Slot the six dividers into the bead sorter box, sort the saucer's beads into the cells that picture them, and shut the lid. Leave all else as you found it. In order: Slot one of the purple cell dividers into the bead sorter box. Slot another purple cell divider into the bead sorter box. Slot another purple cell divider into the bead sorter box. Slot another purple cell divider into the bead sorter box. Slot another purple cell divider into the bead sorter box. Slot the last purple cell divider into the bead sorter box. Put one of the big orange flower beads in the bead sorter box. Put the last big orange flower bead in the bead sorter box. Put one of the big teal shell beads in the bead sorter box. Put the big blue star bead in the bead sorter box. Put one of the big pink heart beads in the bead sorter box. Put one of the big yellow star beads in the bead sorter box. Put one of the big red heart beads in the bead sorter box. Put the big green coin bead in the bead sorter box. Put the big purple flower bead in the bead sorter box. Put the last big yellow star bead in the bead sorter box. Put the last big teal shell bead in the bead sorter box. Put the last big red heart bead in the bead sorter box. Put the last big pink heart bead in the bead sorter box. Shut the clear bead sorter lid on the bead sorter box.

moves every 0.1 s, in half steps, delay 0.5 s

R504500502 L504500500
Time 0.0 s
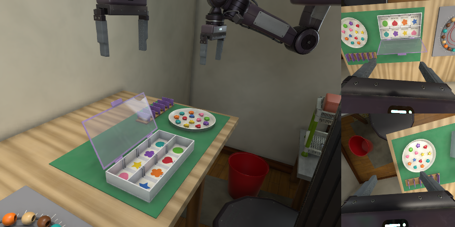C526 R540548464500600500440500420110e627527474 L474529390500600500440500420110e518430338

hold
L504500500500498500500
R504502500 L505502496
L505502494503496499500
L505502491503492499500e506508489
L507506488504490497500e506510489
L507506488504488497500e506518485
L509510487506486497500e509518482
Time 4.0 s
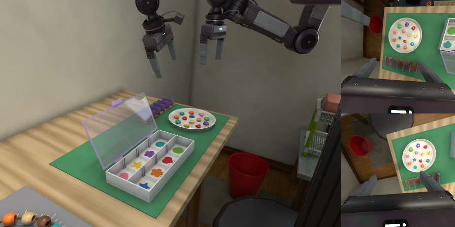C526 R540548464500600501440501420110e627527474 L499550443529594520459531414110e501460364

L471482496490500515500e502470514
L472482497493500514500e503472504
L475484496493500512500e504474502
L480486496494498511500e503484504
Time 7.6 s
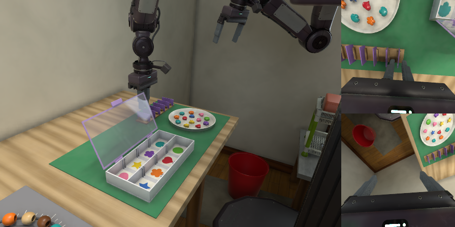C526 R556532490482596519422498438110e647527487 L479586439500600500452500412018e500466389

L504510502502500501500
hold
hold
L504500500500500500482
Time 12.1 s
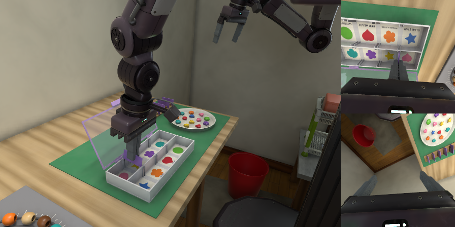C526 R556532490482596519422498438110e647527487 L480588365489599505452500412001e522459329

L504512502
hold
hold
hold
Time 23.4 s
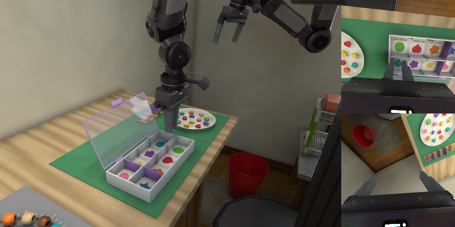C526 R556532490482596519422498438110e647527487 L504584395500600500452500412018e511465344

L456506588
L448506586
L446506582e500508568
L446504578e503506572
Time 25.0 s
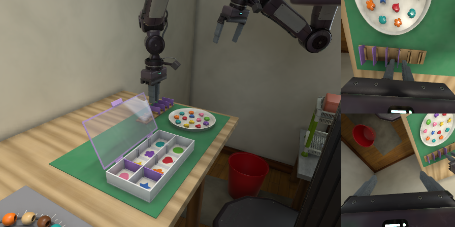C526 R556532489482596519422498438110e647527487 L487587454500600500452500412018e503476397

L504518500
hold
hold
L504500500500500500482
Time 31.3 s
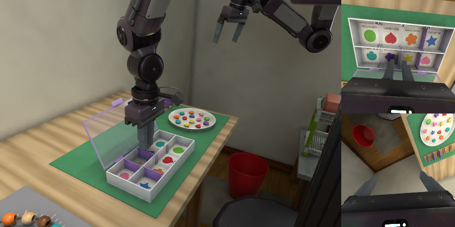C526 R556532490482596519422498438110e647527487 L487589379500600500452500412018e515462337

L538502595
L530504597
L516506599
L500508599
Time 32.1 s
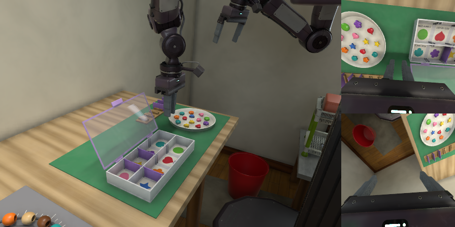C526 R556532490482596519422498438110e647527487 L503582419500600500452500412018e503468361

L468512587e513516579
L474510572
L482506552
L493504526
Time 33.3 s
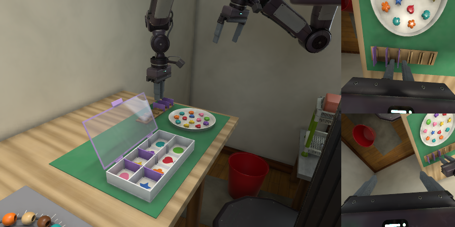C526 R556532489482596519422498438110e647527487 L491587462500600500452500412018e505477404

L504524502
L502510501
hold
hold
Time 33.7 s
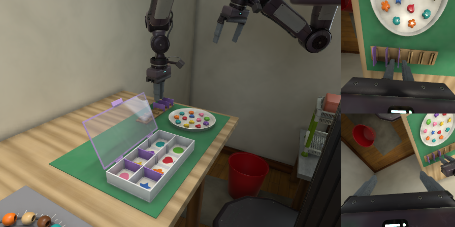C526 R556532490482596519422498438110e647527487 L491589463500600500452500412018e506478404

L504502500500500500482
hold
hold
hold
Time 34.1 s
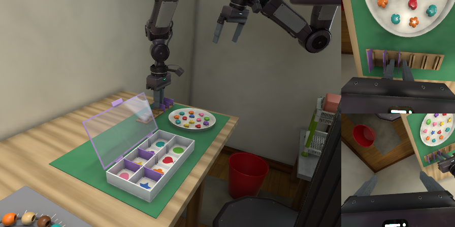C526 R556532490482597519422498438110e647527487 L491595462500600500452500413018e508481406

hold
hold
hold
hold
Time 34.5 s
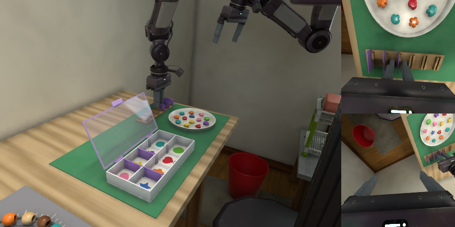C526 R556532490482596519422498438110e647527487 L491595462500600500451500413018e508481406

L504474497
L508454489
L518458457e473470431
L529474423501498503500e472474406
L533486407503498504500e480480392
L536492406503500504500e491484393
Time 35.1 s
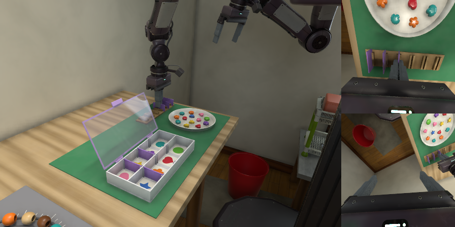C526 R556532490482596519422498438110e647527487 L491595462500600500452500413001e508481406

L536496406501500503500e499486398
L538498407501500503500e506484399
L533498407501500503500
L527496406501500503500
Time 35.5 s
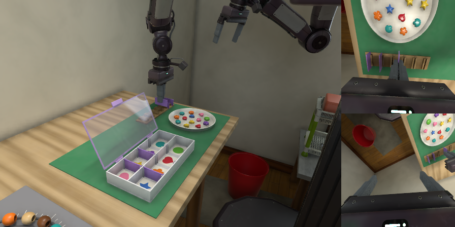C526 R556533490482597519422497438110e647527487 L494587453499600500452500412001e502475394

L522498403501500503500
L515498402501500503500
L506500402503500504500
L498500400
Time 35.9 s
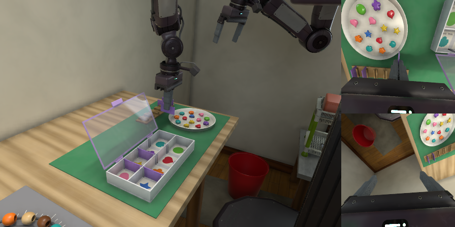C526 R556532489482596519422498438110e647527487 L500585435497600502452500412001e501472373

L493500401501500503500
L489500404502500505500
L488502403
L488502408501498503500
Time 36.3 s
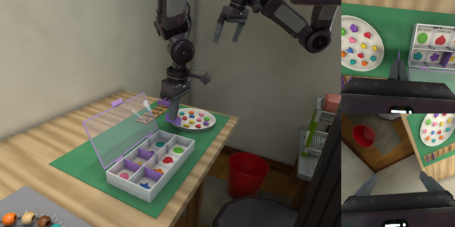C526 R556532490482596519422498438110e647527487 L505584411494600503452500412001e507468352

L491504427501498503500
L497506451
L499506477
L501504494
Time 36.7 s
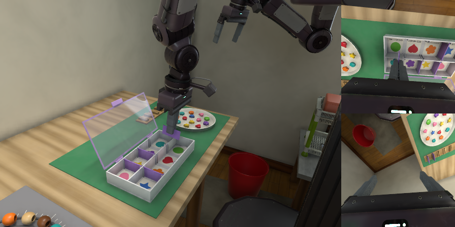C526 R556532490482596519422498438110e647527487 L503584388491599505452500412001e518461333

hold
hold
L504508502
L505514503
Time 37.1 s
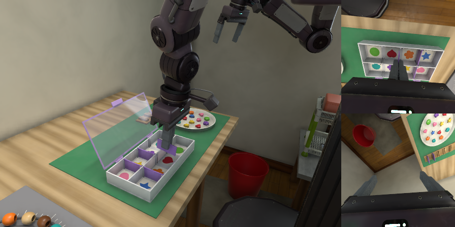C526 R556532489482596519422498438110e647527487 L501585372489599506453500412001e527457324

L506516501
L507514499
L507514499499500497500
L504514502497500494500
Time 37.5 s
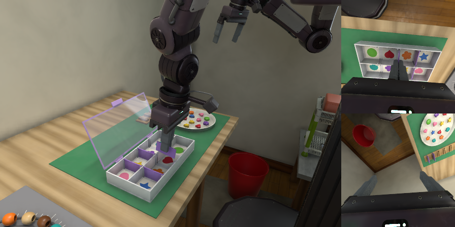C526 R556533490482597519422498438110e647527487 L501585371489599506453500412001e527457324

L502520501493500487500
L501526503491500486500
L501528503494500490500e468520535
L501524503497500494500e476516528
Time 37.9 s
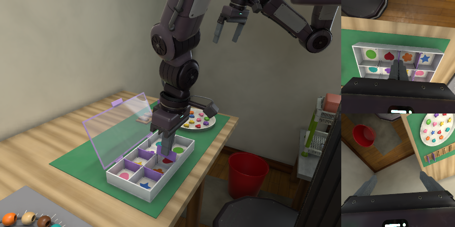C526 R556532490482596519422498438110e647527487 L501588371489599506453500412001e525458326

L501512503e487510516
Le494504508
hold
hold
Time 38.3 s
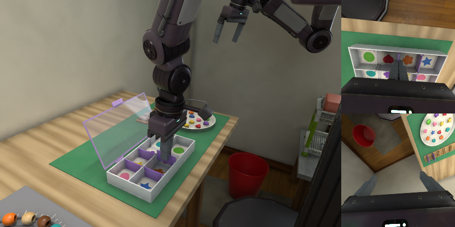C526 R556532490482596519422498438110e647527487 L501593371497600501453500412001e521461330

L504504502500500500517
hold
hold
hold
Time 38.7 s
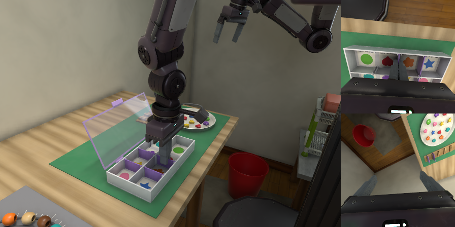C526 R557532490482596519422498438110e647527487 L500595371500600500453500412001e518463334

hold
hold
L504494500
L504470500
L504448509
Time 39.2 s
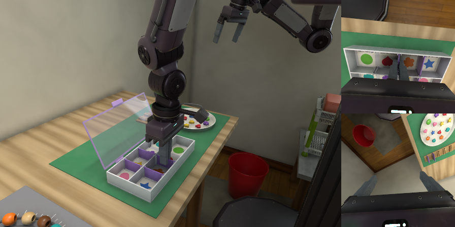C526 R556532490482596519422498438110e647527487 L500596371500600500453500412011e518463334

L508448540
L514460577
L515478600
L515494609
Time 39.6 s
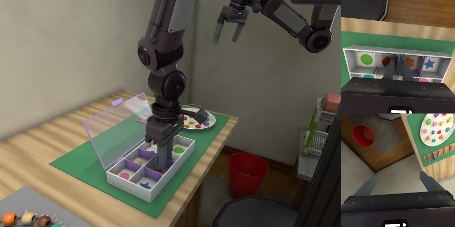C526 R556532490482596519422498438110e647527487 L500596371500600500453500412018e518463334

L517502610e450522573
L516502608e455520578
L514500607e462518577
L514500607
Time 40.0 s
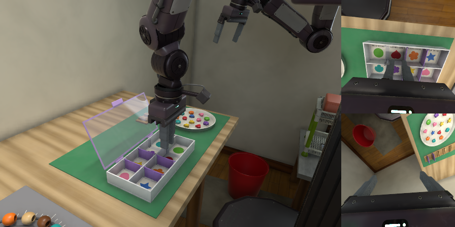C526 R557532489482596519422498438110e647527487 L502585380500600500453500412018e519460332

L506502609
L500504608500502500500
L491504608
L484504607
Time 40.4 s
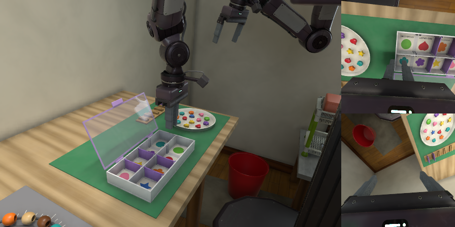C526 R556533490482597519422498438110e647527487 L504584404500600500452500412018e508466349

L481504605e500512586
L477506603e506510587
L476506605e513512586
L479506600
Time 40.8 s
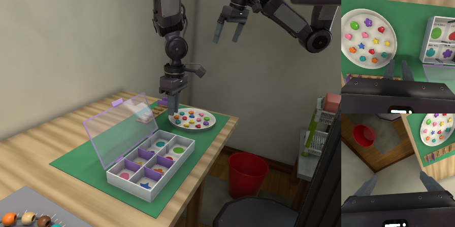C526 R556532490482596519422498438110e647527487 L505585427500600500452500412018e502471370

L481502583
L487502559
L495502531
hold
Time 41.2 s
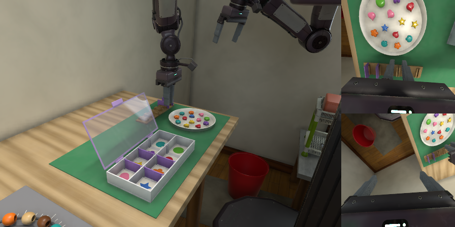C526 R556532490482596519422498438110e647527487 L501586448500600500452500412018e502475392

hold
hold
hold
hold
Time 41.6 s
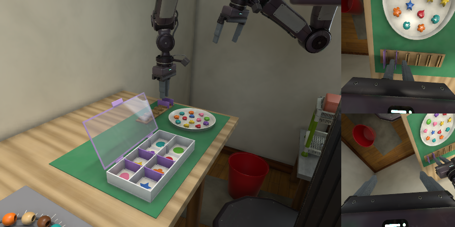C526 R556532490482597519422498438110e647527487 L496587469501600500452500412018e507477410

L502524501
L501544498
L503540499
L502524501
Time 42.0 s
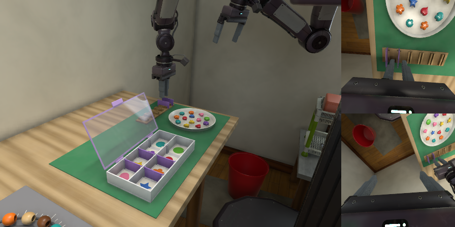C526 R556532489482596519422498438110e647527487 L496587470500600500452500412018e508478411

L504512502
L504504500
hold
L503500499499500502482
